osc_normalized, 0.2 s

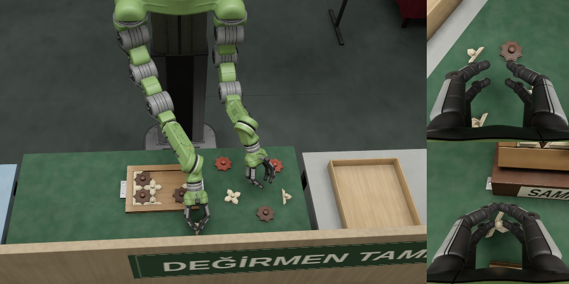R 779 30 39, 69 6 -72, 9 -100 0, 0, tips 18 -5 146, 18 7 146, -18 15 147, -18 -12 147. L 631 304 96, 54 30 -79, 48 -88 0, 27, tips 18 22 146, 18 -22 146, -18 -22 146, -18 22 146. Base. Camera 1506 -63 1674, -56 10 -82, 9 99 5

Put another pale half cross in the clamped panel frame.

[0.000, 0.001, 0.026, 0.000, 0.000, 0.000, 1.00, 0.000, 0.000, 0.000, 0.000, 0.000, 0.000, 0.000, 0.000, 0.000, 0.000, 0.000, 0.000, 0.000, 0.000, 0.000, 0.000, 0.000, 0.000, 0.56, 0.000, 0.000, 0.000, 0.000, 0.000, 0.000, 0.000, 0.000, 0.000, 0.000, 0.000, 0.000, 0.000, 0.000, 0.000]
